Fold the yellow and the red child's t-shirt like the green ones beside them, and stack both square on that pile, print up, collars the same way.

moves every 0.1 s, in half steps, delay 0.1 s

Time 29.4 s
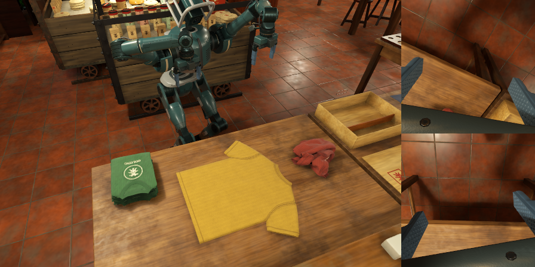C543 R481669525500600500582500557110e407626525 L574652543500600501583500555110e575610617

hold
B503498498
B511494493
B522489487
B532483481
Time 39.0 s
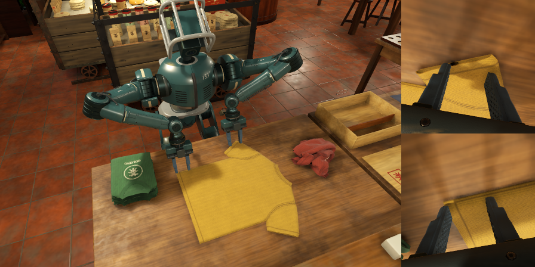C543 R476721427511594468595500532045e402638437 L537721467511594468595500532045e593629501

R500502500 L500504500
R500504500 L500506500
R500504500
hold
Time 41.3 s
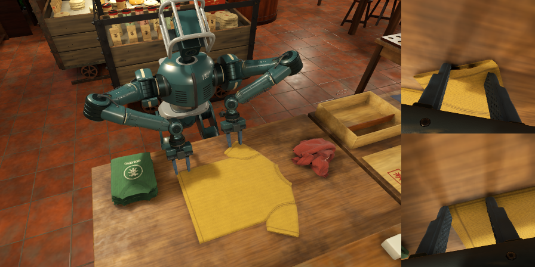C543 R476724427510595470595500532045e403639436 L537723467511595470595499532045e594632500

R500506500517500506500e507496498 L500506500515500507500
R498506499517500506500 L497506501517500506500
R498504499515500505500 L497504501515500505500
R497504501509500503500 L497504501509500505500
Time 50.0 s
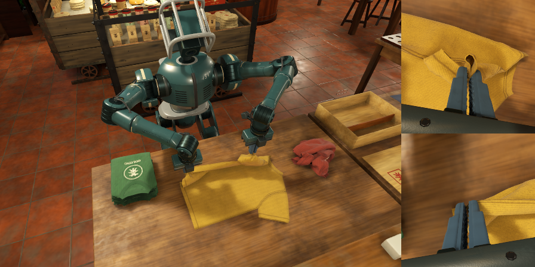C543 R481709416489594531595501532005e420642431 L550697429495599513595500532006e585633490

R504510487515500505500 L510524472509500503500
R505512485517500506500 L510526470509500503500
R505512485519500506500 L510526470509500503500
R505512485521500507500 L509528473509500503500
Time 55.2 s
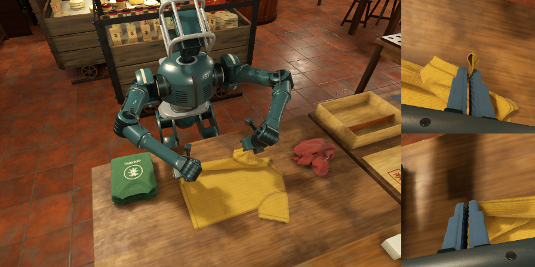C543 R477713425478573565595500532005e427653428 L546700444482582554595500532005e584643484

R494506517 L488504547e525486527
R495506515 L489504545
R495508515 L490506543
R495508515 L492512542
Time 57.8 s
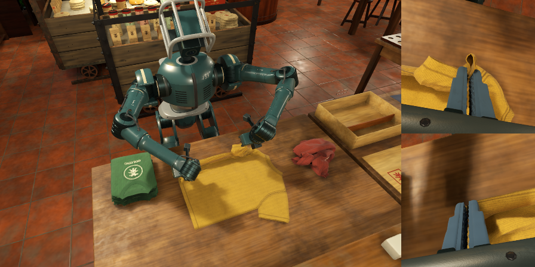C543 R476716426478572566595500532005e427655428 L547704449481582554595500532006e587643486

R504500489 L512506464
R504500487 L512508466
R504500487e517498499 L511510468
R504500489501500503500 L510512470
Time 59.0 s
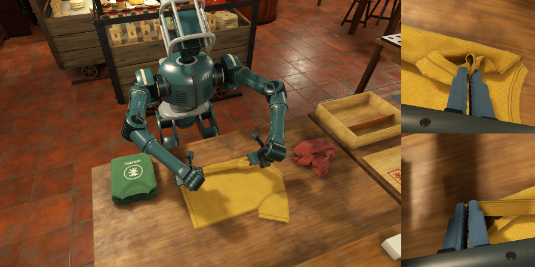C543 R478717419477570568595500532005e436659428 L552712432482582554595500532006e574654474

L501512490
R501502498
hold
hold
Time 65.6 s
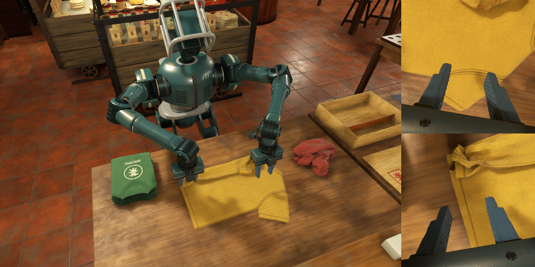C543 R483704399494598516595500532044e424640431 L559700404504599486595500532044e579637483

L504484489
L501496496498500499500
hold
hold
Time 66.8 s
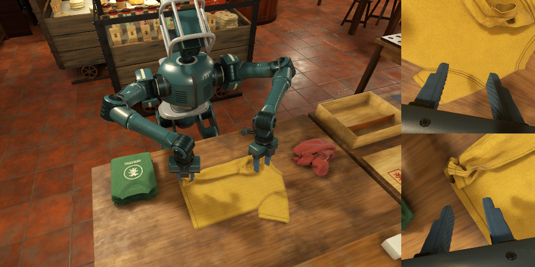C543 R481704404497599514600503495038e418637433 L556700414507599488577503564050e582631489

R491502514497538501500 L491504533503462503500
R491502514497538503496 L492506531503462503503
R496502513497536503500 L492508529503462505500
R496502513495536503500 L495506528503462505500
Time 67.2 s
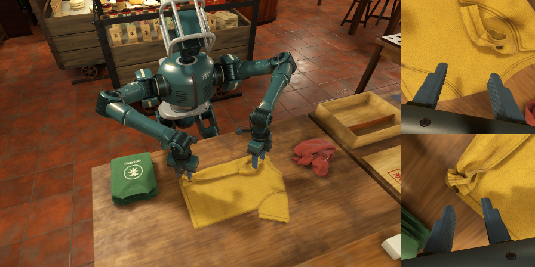C543 R480705407499599511594504467034e415634435 L554701421507599491555504583053e583628491

R494504513495538503500 L495506526503462505500
R494504511496538501496 L494508525503464505500
R495504509497538501500 L494510523503464505500
R495502509497538503500e495484509 L495510521503462503504
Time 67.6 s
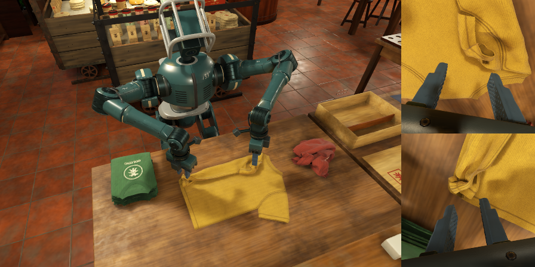C543 R479706410501600508581504442030e412632436 L553703426505600495530504595053e585627493

R497504509497536503500e499482510 L496510518503462503500
R497504508495538503496e497486508 L495510515503462505505
R496506505495538503500e489502501 L496510513501464504500e509508503
R496504505496538501500 L496510511501462504500e518518504
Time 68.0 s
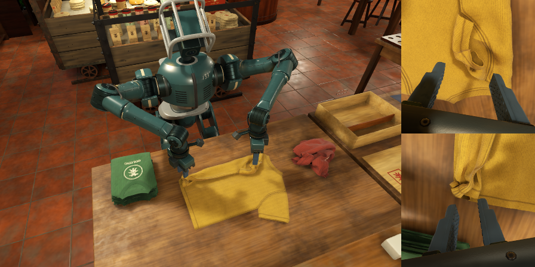C543 R478706411501600504561503421026e411630438 L552705430503600497502503600058e585627494

R498506506497536501500 L499512510503462505500e513518500
R499504502497536503496 L499512508503464505500
R499506502497534503500 L499512504503468503500
R499508502497526501500e497508497 L499514502501474503503
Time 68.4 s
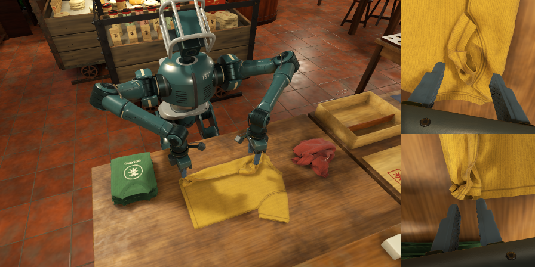C543 R477708412500600501536501407022e411628438 L552708432501600500473500596058e587630494

R500512500497516501500e492520491 L500516500499484502500
R500516500e495522490 L500520500
R500522500 L500522500
R500526500 L500526500e507522492
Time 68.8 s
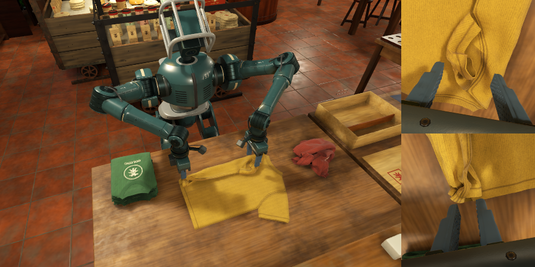C543 R477712412500600500531501405022e410632437 L552712432500600499468501595061e587631493

R500530500 L500530500e511530491
R500532500 L502532501e507526492
R500532500 L500530500e503518492
R500530500 L500528500
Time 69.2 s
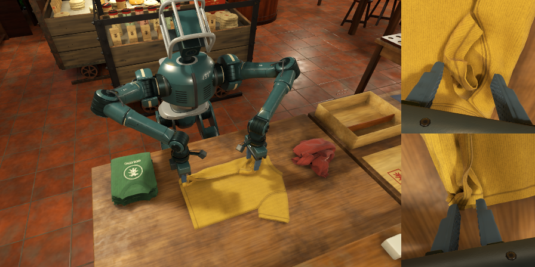C543 R477718412500600501531501405022e411635435 L552718432500600500468500595061e589636492

R500524500 L500522500
R500518500 L500516500
R501510498 L500508500500500500497
L500502500500500500509
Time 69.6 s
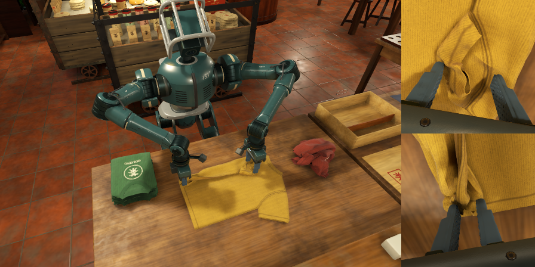C543 R477722412500600501532501405022e412637434 L552722432500600500468500595058e589638491

R500500500 L500500500
hold
hold
hold
R500502500 L500504500
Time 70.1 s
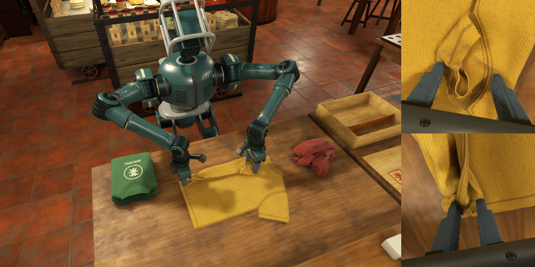C543 R477722412500600501532501405022e412637434 L552722432500600499468500595060e589638491

R500504500 L500506500
R500504500
hold
R500502500
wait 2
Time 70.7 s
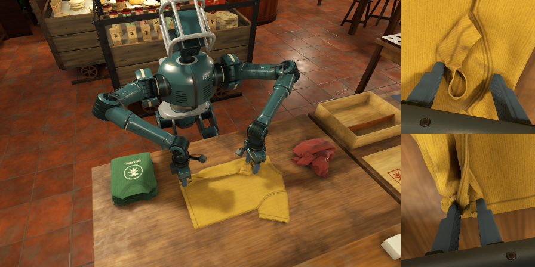C543 R477722412500600500532501405022e412637434 L552722432500600499468500595060e589638491

hold
R500502500 L500504500
R500506500 L501506498
hold
L500502500
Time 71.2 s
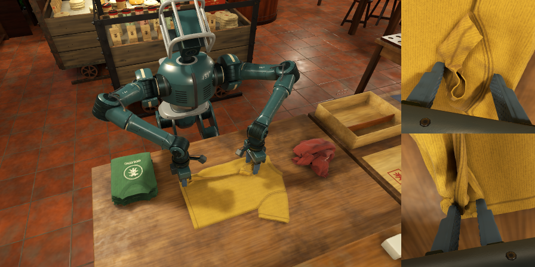C543 R477723412500600501532501405022e412638434 L552723432500600499468500595060e589639491

hold
hold
R500504500 L500504500
R500506500 L500506500
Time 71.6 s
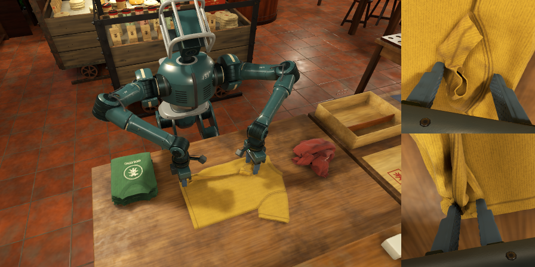C543 R477723412500600501532501405022e412638434 L552723432500600499468501595060e589639490

hold
hold
R499504504 L499504504
R497504508e492508499 L497504508
R496504511e485514499 L496504513
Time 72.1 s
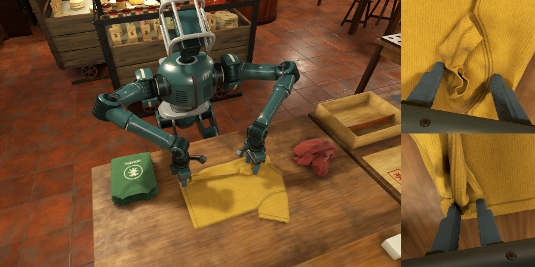C543 R477723413500600500531500405022e412638434 L552723432500600499468501595060e589639491

R493504515e485512499 L494504517
R492504518 L494504519
R492504518 L495504520
R493504521 L495504521
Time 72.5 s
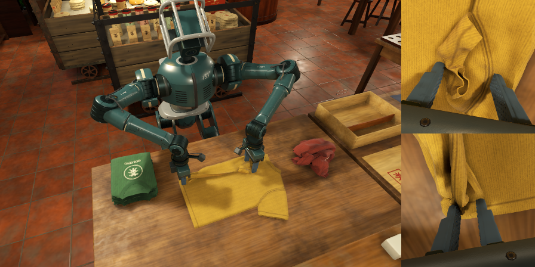C543 R476723416500600500532500405022e409639434 L551723435500600499468501595060e590638492

R493504521 L495504521
R494504519 L493504521
R492504516 L494504519
R493504515 L495504515
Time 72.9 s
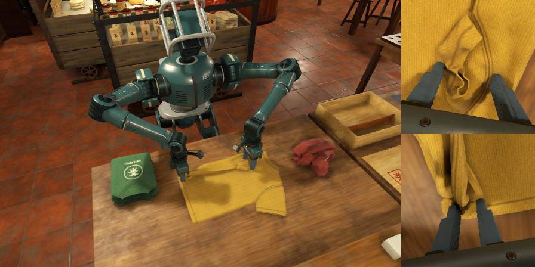C543 R475723420500600500531500405022e407639435 L549723440500600499468501595060e591637494

R494504511 L498504512
hold
hold
L499504502
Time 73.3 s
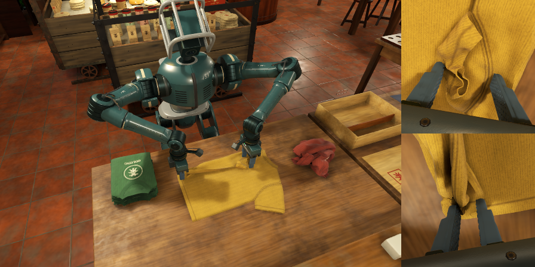C543 R474723421500600500532500405022e406639435 L549723441500600499468501595060e592637495

L499504502503500499500
hold
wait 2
R498504506 L497504508
R496504513 L496504513
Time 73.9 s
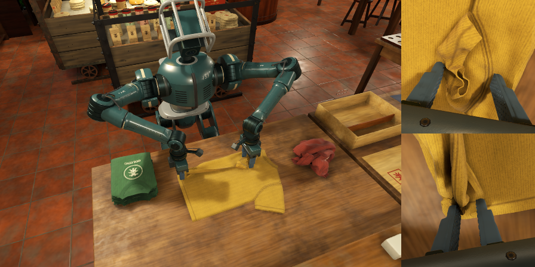C543 R474723422500600501532501405022e406639435 L549723441500600499468501595060e592636494

R492504518 L495504520e512512508
R490504522 L494504523e516516510
R490504524 L494504525
R489504528 L491504527
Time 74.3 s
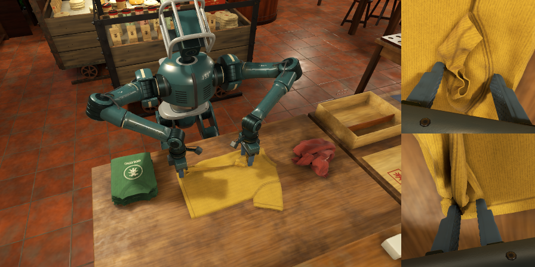C543 R473723426500600501531500405022e404638436 L548723445500600499468501595060e594638496

R490504528 L490504528
R490504528 L490504530
R490504528 L492504529
R489504528 L492504529
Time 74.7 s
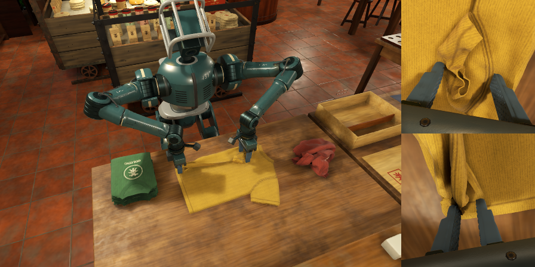C543 R471723431500600501532501405022e402637437 L545723451500600499468501595060e595637498

R490504530 L490504528
R490506528 L490504528
R491506527e496492505 L493504527
R489504526 L494504525
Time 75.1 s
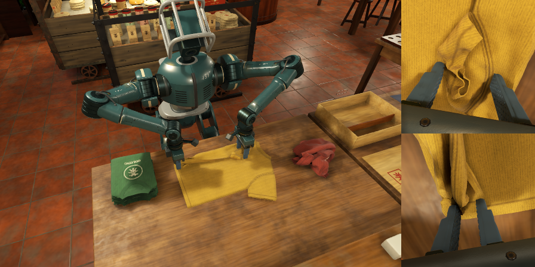C543 R469723437500600500532500405022e401636438 L544723456500600499468501595060e596636500

R490504522 L493504521
R493506515 L495504515
L497504509
hold
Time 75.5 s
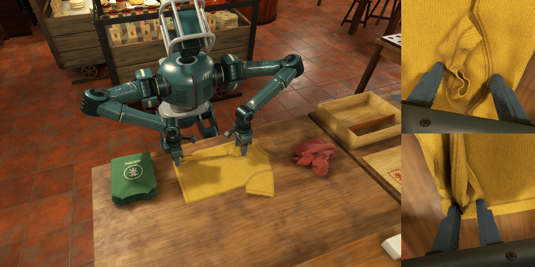C543 R468723441500600501531501405022e400636439 L542723460500600499468501595060e597636501

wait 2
L501502503
L499500502
L499496502
L499492502e497490501
L500494500
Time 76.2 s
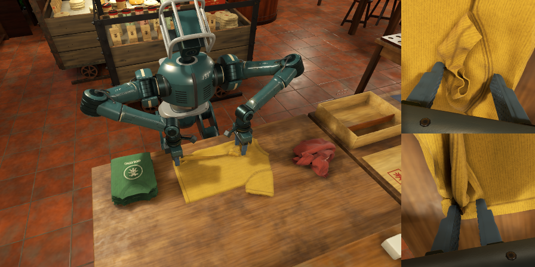C543 R468723441500600501531501405022e400636439 L542723460500600500468500595060e596635502

L501498496
L502500488
L503500480
L505500474
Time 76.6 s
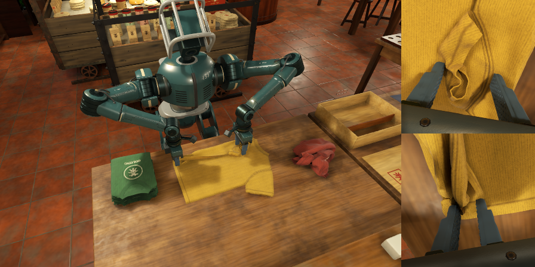C543 R468723441500600501531501405022e400636439 L543722458500600500468500595060e596635501

L505500472
L505500472
L506502470
L508502471
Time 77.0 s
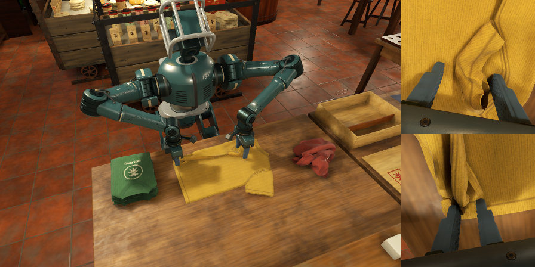C543 R468723441500600501531501405022e400636439 L544722452500600500468500595060e595637498

L508502471
L509500467
L510500465
L512500466
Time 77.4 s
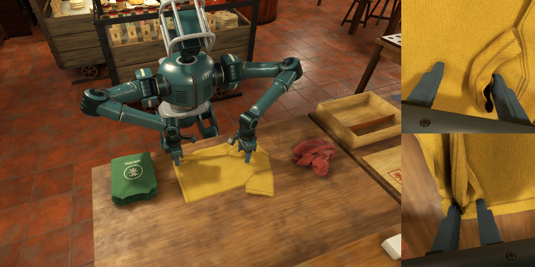C543 R468723441500600501531501405022e400636439 L546722445500600500468500595060e593638495

L512502464
L510502463e488502485
L510500463
L511500461
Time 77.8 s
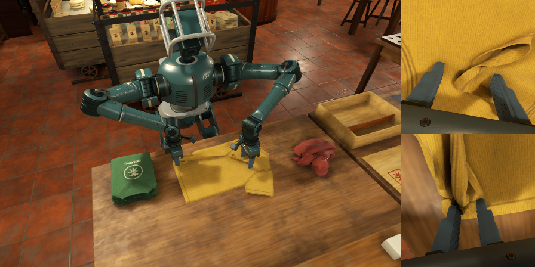C543 R468723441500600501531501405022e400636439 L548723438500600500468500595060e591639492

L511502461
L510500463
L512500464
L510500463
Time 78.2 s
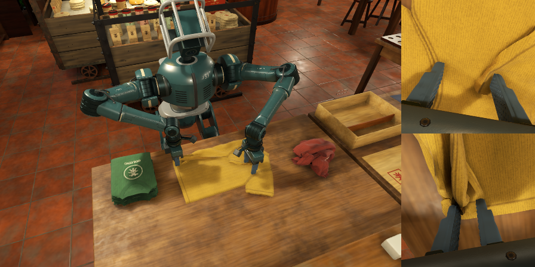C543 R468723441500600501531501405022e400636439 L551723429500600500468500595060e588642488

L508494463
L508482463
L508472465
L506464464
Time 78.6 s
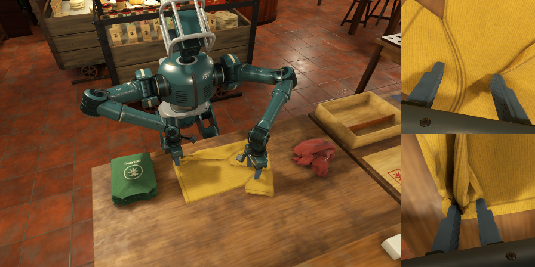C543 R468723441500600501531501405022e400636439 L553719421500600500468500595060e585643485

L503460465
L502466475
L502474482
L501486490499500502500
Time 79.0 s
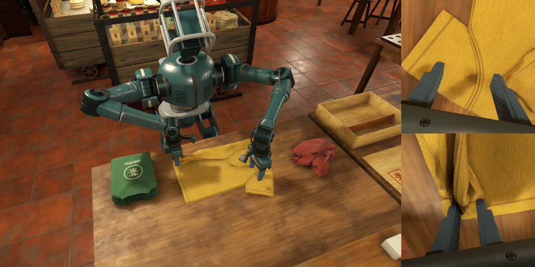C543 R468723441500600501531501405022e400636439 L553713416501600500468500595060e582641483

hold
hold
hold
R499496502 L501502496
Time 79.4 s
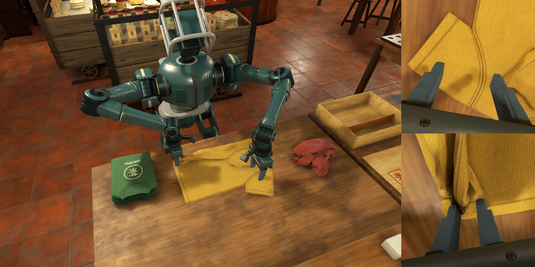C543 R468723441500600501531501405022e400636439 L554711415500600500468500595060e582641483

R499486502 L503502492
R500472500 L504500489
R500462500 L504500487
R503462499 L505500485
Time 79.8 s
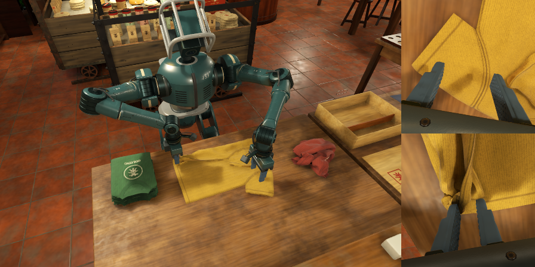C543 R468718441500600501531501405022e398634440 L554712412500600500468500595060e581642482

R503468499500498500503 L503500484
R505478497500492500500 L503500486500502500500
R509488499500484500508 L504500489500506500497
R519496500500474500500 L504502489500510500500
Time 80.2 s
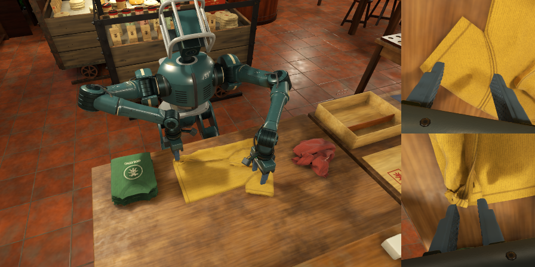C543 R469713441500600501537501407030e398632441 L555712410500600500470500595060e579644480

R527500501500466500504 L504502489500512500500
R540502505500462500500e542494487 L504502489500512500500
R551500507500462500505 L504502489498512499497
R560500510500462500500 L504502489498512499500
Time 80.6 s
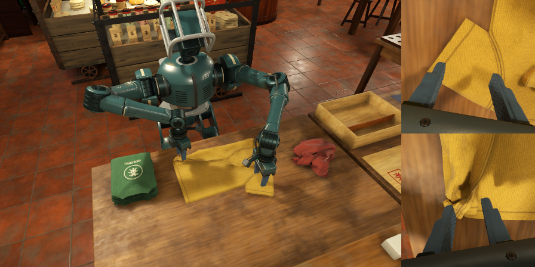C543 R477713442500600500561501420039e407631438 L556712407500600500479500598054e577645478

R566500512500462500505 L502502488500512500500
R574500512500462500500 L501504490500512500500
R578500514500464500505 L503504491500514500496
R583500516501464498500e583504492 L503502491500514500500
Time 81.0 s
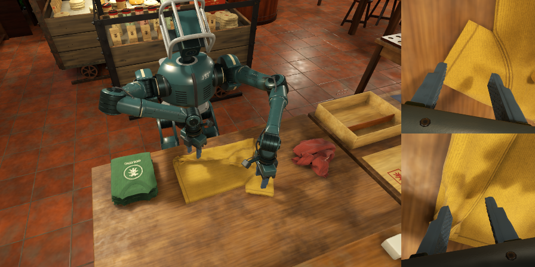C543 R495713445499600500582501443049e423632435 L557713404500600500490500599050e576647477

R586500514501462498505 L503504491500512500500
R585500516500462500500 L503504492500512500500
R583500516500462500504 L503506492500512500497
R582500515501462498500 L503504492500512500500
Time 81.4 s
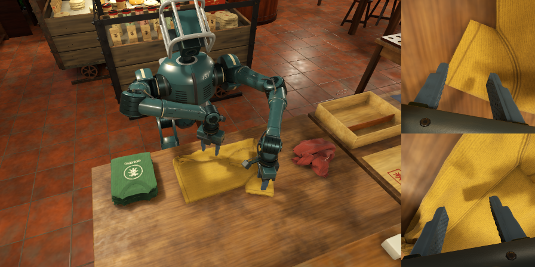C543 R511713448499600501594501466058e441635434 L557713403500600500497500600047e574648476

R580500514501464498505 L503506492500514500500
R574500512498464499500 L503506492500512500500
R570500513498462499505 L502506494500512500496
R562500510500462500500 L502506494499512497500
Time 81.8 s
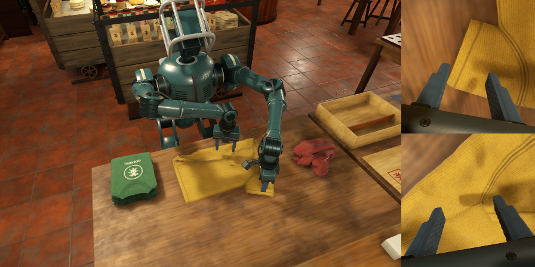C543 R529713451499600500600501497068e456639437 L558715401500600500508500600043e573650474

R554500510501464498505e547512518 L501506496499512497500
R542500508501462498500 L501506496500512500500
R532500506500464500500 L501506498500512500497
R520502503500470500500 L499508497500512500500
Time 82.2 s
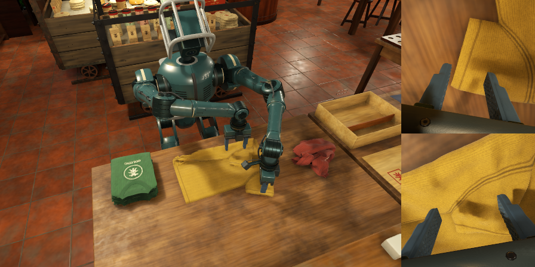C543 R537713452499600500598501521073e465642440 L558716401500600500516500599040e572651474

R510502501498476499500 L500510500500508500500
R503508499498486499500 L500510500500504500500
R500514500500496500503 L500512500
R500520500 L500516500e497502497
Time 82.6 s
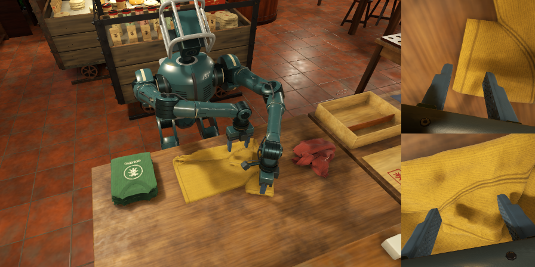C543 R538715452499600500595501532073e466644440 L558718401500600500520500598040e572653474

R500524500 L500518500e497502497
R500526500 L500516500
R500526500 L500518500
R500522500 L502514501
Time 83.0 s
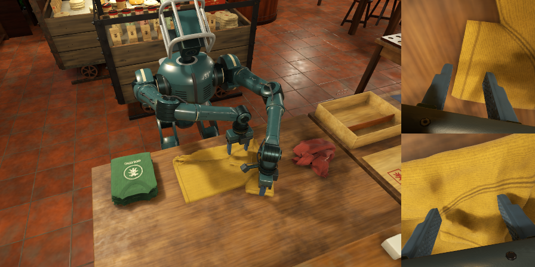C543 R538720452499600500595501532076e467647440 L558722401500600500520500598040e572654473

R500514500 L500510500
R500506500
L500502500
hold
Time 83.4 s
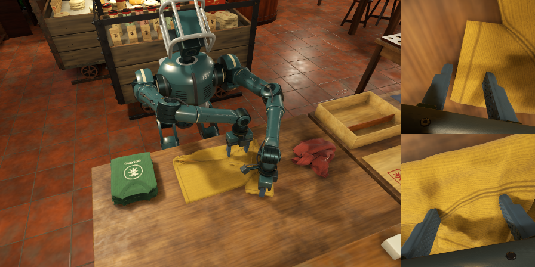C543 R538722452499600500595501531076e467648440 L558723401500600500520500598040e572654473

hold
L500502500
L500504500
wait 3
L500504500
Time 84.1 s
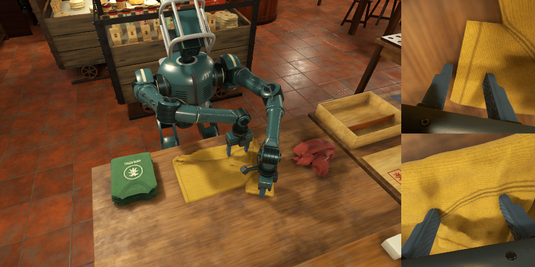C543 R538722452499600500595501531076e467648440 L558724401500600500520500598040e572655473

hold
L500504500
hold
hold
L500504500
L500506500
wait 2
R501504498
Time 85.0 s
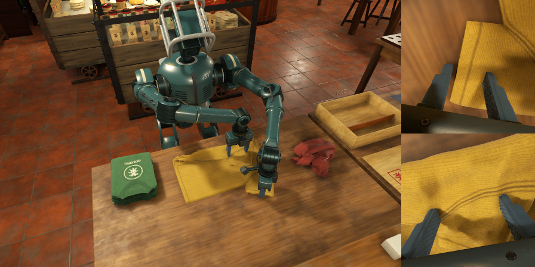C543 R538722452499600500595501531076e467648440 L558724401500600500520500598040e572655473

R501506498
R500506500
R500506500
R500506500
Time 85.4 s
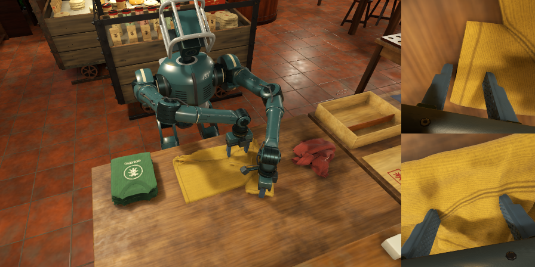C543 R538723452499600500595501531076e467648440 L558724401500600500520500598040e572655473

R500504500500500500497
R499502504500500500509
R500500506
R499500508
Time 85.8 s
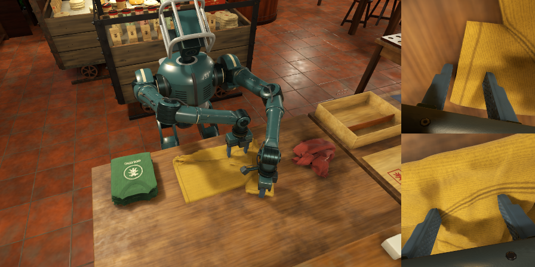C543 R538723453499600500595501531075e467648440 L558724401500600500520500598040e572655473

R499502510
R498502512 L501506498
R497500514
R499500516
